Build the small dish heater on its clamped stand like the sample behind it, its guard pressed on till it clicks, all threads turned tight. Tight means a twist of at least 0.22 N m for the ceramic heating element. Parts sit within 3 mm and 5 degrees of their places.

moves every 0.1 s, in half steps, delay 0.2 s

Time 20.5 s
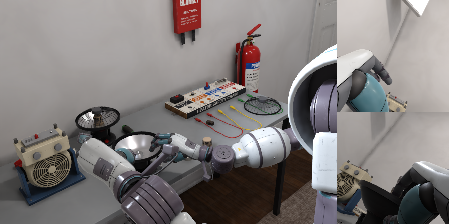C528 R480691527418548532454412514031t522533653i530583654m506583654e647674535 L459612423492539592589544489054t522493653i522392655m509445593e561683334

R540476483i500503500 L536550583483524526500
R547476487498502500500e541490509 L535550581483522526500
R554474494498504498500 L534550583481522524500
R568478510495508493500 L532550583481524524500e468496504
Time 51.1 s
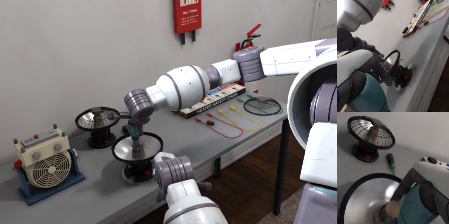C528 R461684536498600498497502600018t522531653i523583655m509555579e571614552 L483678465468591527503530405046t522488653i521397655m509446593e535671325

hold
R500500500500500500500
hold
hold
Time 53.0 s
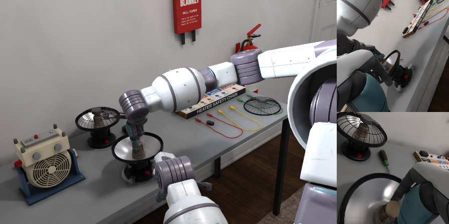C528 R461684536499600499502501600020t522530654i523584655m509555579e568615548 L483678466468591527503530405046t522488653i521397655m509446593e535671324

R500500500500430500500i500501499e552478552
R500500500500408500500t499496500i500504500
R500498500500396502500t499495500i499505500m500499506e578468570
R502498500498392502500t499496499m500500507
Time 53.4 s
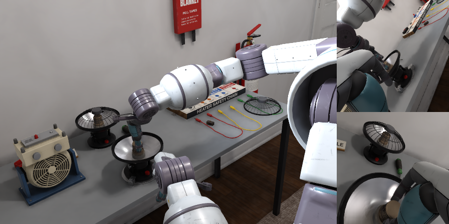C528 R461685536500600500465500594022t522528654i523586655m509555579e574613554 L483678466468591527503530405046t522488653i521397655m509446593e535671324

R502496500498394502500t500499500m500501509e571468554
R500496500496402502500m500500507e553460540
R500498498496414502500m500499506e531452529
R498498498496428502500t500501500m500499504
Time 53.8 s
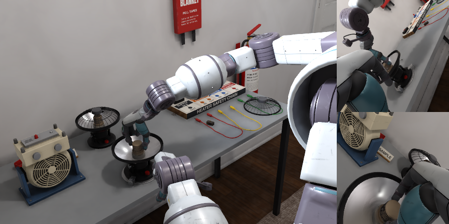C528 R461685536501600501411501545029t521524653i522590655m509555587e588606566 L484677466468591527503530405046t522488653i521397655m509446593e535671324

R500500498498434502500
R500500500498438502500
R500498502498442500500m500500501
R498498502498444500500
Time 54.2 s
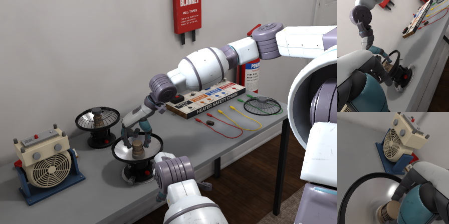C528 R461685535501600501400501495027t521525653i522591655m509554592e592599570 L484678465468591527503530405046t522488653i521397655m509446593e535670324

R498498500498444500500
R498500500498440500500e488550481
R500500500498436500500
R502502500498432500500
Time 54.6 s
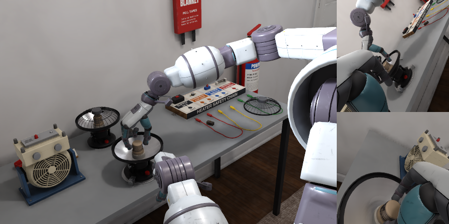C528 R461684536501600501408501461027t521525653i522591655m509554593e591600569 L484678466468591527503530405046t522488653i521397655m509446593e535670324

R500500500500426500500
R500502498502418500500
R498502498502410500500
R498502498502400498500e383486409
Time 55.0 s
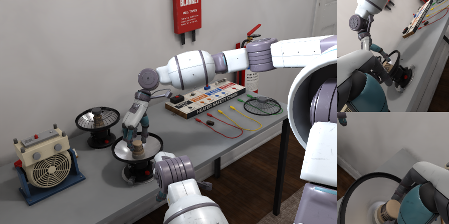C528 R461684536500600500442500418027t521525653i522591655m509554593e585610563 L484677466468591527503530405046t522488653i521397655m509446593e535671325

R500502498502396498500
R500500498504402498500
R500502498506412497500
R500498498506436497500
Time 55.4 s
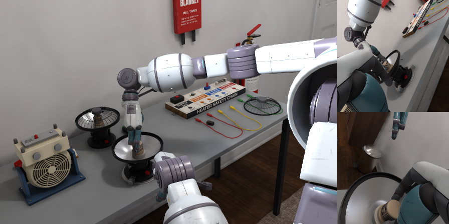C528 R461685536499600499508499400027t521525653i522591655m509554593e564609547 L483678466468591527503530405046t522488653i521397655m509446593e535671325

R502496498504468496500
hold
hold
hold
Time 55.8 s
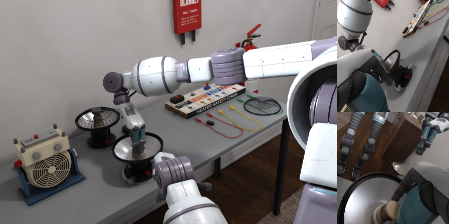C528 R461685535499600499543499410027t521525653i522591655m509554593e548605527 L483678465468591527503530405046t522488653i521397655m509446593e535671325

R498500500502500500500
R498500500t500503500i500498500
Rt500506500i500495500
hold
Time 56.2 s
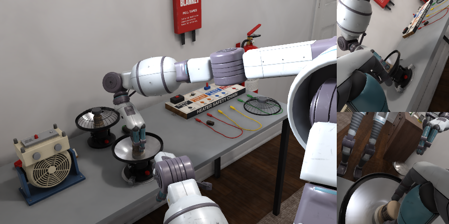C528 R461685535500600500544500410027t521525653i522591655m509554593e547605526 L484678466468591527503530405046t522488653i521397655m509446593e535671325

R500500502500504500500t500505500i501495500
R500500500500510500500t500501500i500499500
R500500500500524500500t501506499i501494499m500500499
R500500500500540500500t502513497i502488497m500500496e554508572
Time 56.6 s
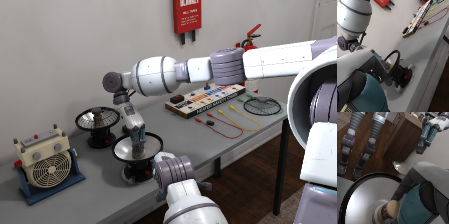C528 R461685536500600501542500409020t521530654i523586655m509554593e547605526 L483678466468591527503530405046t522488653i521397655m509446593e535671324

R502500502500566502500t502519495i502482495
R502498502498586502500m500500496
R502498504496600502500t502519495i502482495m500500496e621522613
R500496502496602502500m500500496
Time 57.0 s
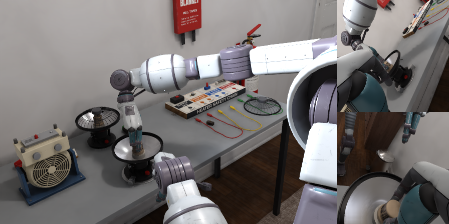C528 R461685535501600502517502401018t521531653i523584654m509554590e557607540 L483678465468591528503530405046t522488653i521397655m509446593e535671324

R500496502498598502500m500500496e606496585
R500496500496590502500m500500496e588480570
R500496500496580504500
R500494500498570504500m500500496
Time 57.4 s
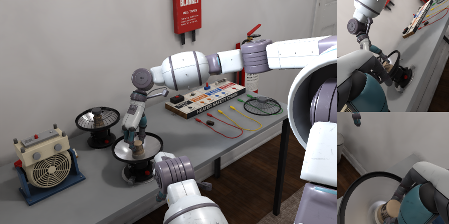C528 R461685536502600502443503418017t521532653i523584654m509554584e579609559 L484678466468591528503530405046t522488653i521397655m509446593e535670324

R500494500498564502500
R498496500498560502500e521454524
R498494498500556502500m500501498e508440517
R500496498500554502500
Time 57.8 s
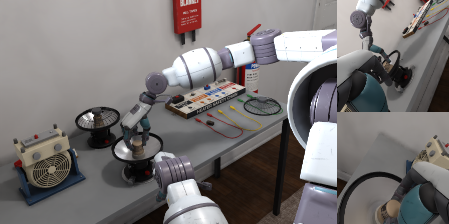C528 R461685536502600500413502450017t521532653i523584654m509554580e590603568 L483678466468591527503530405046t522488653i521397655m509446593e535670324

R500496498500554500500e499464506
R500496500500554500500
R500496500500558500500
R500496500500566500500
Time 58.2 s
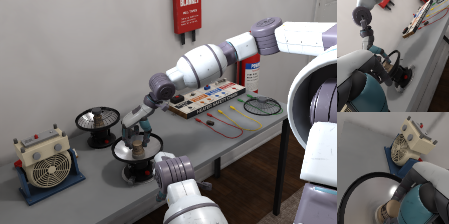C528 R461685536501600500401501487018t521532653i523584654m509555579e591594570 L483678466468591527503530405046t522488653i521397655m509446593e535671324

R498496500500570500500e484520486
R498498500500582500500
R498498500500596500500e450524465
R500498500502606498500
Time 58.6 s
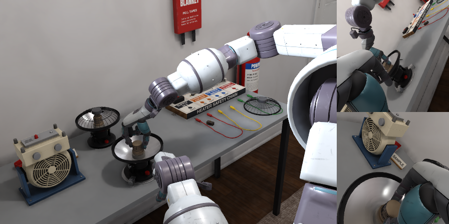C528 R461685536501600499407501537018t521531653i523584654m509555579e589597569 L483677466468591527503530405046t522488653i521397655m509446593e535671324

R500498500502610498500e423526440
R500498500502610498500
R500498500502610496500e417530421
R500500500502584496500
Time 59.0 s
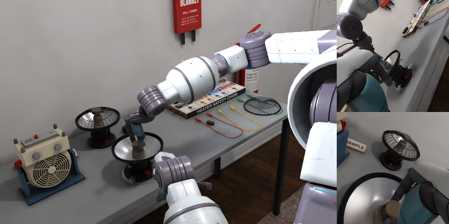C528 R461685536499600498449501586018t521531653i523583654m509555579e579603561 L484678466468591527503530405046t522488653i521397655m509446593e535671325

R500498500502542496500
R502498500
hold
Ri502484496m500501500
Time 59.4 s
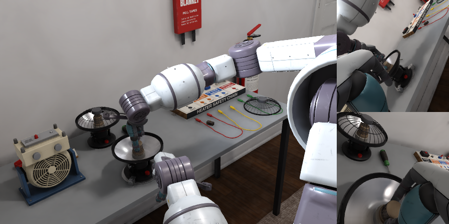C528 R461685536499600499503501600018t519531653i523583654m509555579e567608550 L483678465468591527503530405046t522488653i521397655m509446593e535670325

Rt502509498i501492498
R500500500500496498500t499500500i500501500m500499500
R500500500500486498500t500499500m500499500
R502500500500472498500
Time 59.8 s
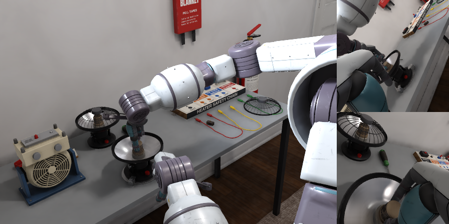C528 R461685536499600499503501600019t520530653i523583654m509556578e567608549 L483678466468591527503530405046t522488653i521397655m509446593e535670324

R502500500500450500500t500499500i500501500e535480540
R500500500500422500500i500501500
R500498500498404500500t499496500i499504500e570468567
R502498500498394500500t500496500i500503500
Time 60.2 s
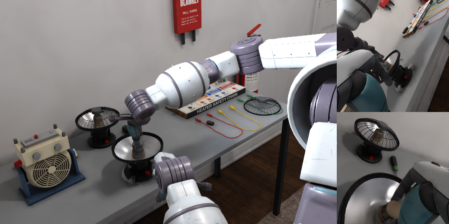C528 R460685536500600500476500597022t520528653i523585654m509555579e570606553 L483678465468591527503530405046t522488653i521397655m509446593e535670324

R502498500498394502500m500500504e575468558
R504500500498396502500t502499500i500502500m500500507
R500498500498406502500m500499510e544458535
R500500500496422500500m500499509e525456521
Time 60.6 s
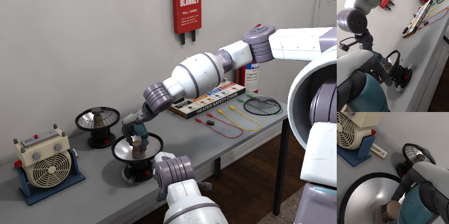C528 R461685536501600500423501564027t519525653i522588654m509555579e583600565 L484678466468591527503530405046t522488653i521397655m509446593e535671324

R500498500496434500500m500500507
R500498502498440500500
R500500502498442502500
R500498502498446500500
